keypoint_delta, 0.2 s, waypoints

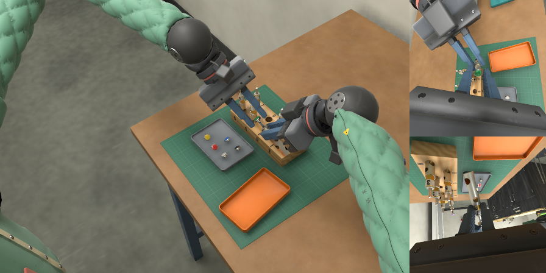R 58 722 590, -63 67 39, -53 0 -85, 13. L 29 693 608, 57 74 -35, -82 47 -33, 22. Camera 869, -9 77 63, 99 11 0

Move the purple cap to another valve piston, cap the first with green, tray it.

R500500500493500489507499511 L500500499502498498500502505
